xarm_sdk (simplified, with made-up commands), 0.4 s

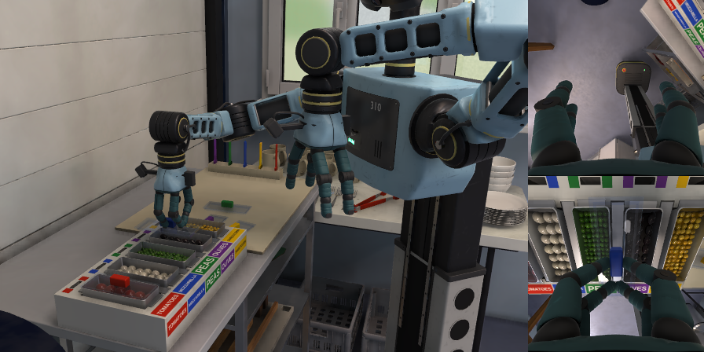R 503 -172 152, -1 0 -100, -64 -77 1, 11, tips 18 -13 131, 19 14 131, -19 5 128, -19 -7 128. L 347 221 338, 0 0 -100, 0 -100 0, 112, tips 19 66 131, 19 -66 131, -19 -66 131, -19 66 131. Base. Camera 703 898 619, -34 -88 -32, -93 36 1
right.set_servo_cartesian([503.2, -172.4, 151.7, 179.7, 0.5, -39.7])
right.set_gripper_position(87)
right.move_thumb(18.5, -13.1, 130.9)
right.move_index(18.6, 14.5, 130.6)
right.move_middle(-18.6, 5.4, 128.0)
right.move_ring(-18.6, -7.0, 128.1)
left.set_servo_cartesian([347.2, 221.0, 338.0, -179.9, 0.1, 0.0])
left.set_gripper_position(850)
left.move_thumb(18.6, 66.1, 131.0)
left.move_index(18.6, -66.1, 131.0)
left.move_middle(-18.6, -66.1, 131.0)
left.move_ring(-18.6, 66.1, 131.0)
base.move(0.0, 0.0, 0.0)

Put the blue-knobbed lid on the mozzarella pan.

right.set_servo_cartesian([570.0, -86.2, 138.1, 180.0, 0.0, -40.2])
right.set_gripper_position(0)
right.move_thumb(18.5, -6.1, 128.9)
right.move_index(18.6, 3.0, 126.1)
right.move_middle(-18.6, 1.9, 126.6)
right.move_ring(-18.6, -4.1, 126.7)
left.set_servo_cartesian([347.2, 221.5, 337.9, -180.0, 0.1, 0.0])
base.move(-0.1, 0.0, 0.0)
